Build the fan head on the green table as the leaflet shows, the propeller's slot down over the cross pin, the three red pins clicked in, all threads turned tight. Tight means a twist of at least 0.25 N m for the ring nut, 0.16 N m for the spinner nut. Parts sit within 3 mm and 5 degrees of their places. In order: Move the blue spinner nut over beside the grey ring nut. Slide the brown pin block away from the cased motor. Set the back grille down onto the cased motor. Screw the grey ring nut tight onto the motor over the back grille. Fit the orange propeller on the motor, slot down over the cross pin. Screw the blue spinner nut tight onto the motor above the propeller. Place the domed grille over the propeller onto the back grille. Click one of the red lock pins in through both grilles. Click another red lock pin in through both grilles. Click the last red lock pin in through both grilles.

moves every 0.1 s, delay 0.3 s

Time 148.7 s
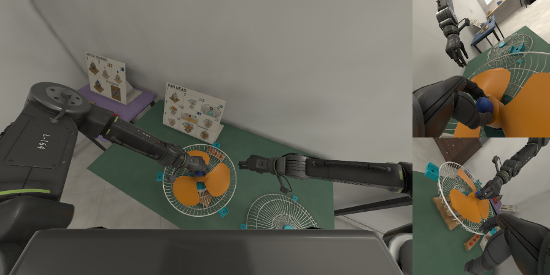C554 R547644311498596529404491526064t513501605i519577606m506578606r492534556l482533550e623561263 L492651309506600500400506505024t513480604i520444605m505443605r492466551l482467546e416554308 E500554

L499499499503575506500e533525505
L499499499503575506500e533533503
L499499500503575505500e535533501
L499499500503574503500t500474490m501511495r500499499l500499499
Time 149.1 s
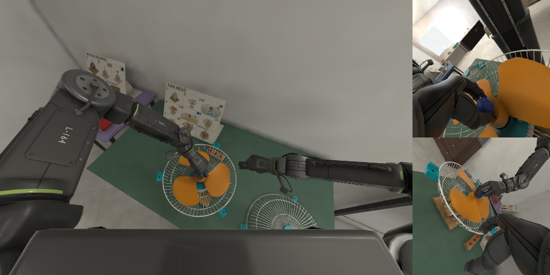C554 R547644311498596529404490526064t513501605i519577606m506578606r492534556l482533550e623561262 L492651308506600499436505577024t514480604i520444605m505444605r492466549l482467544e431550312 E500554

L499499500502574502500
L499499500501575501500
L499499499500575501500t500475491r500499499
L500499499500575501500
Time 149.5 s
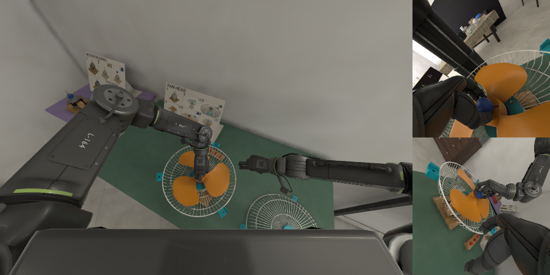C554 R547644311498596529404490526064t513501605i519577606m506578606r492534556l482533550e622561262 L491651309501600500513500599024t514479604i520443605m505443605r491465548l482466543e441559313 E500554

L500499499500575501500
L499499499500572501500
L499498499500553501500
hold
